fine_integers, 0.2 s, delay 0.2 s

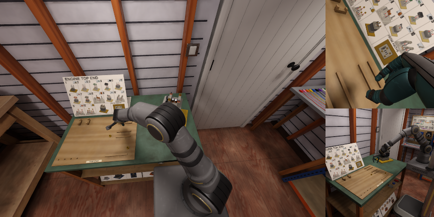R 454 386 114, -1 -1 -100, 91 41 -1, 12, tips 13 22 105, 13 57 106, 5 37 63. Base. Camera 17 155 746, 65 -4 -76, -6 -100 0
45434,38603,11440,-17031,-26389,168,1229,1276,2199,10476,1269,5686,10558,518,3690,6264,0,0,0

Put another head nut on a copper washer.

42947,46968,7173,-16258,-26824,61,1249,1290,2176,10479,1259,5693,10556,514,3691,6275,1,11,0
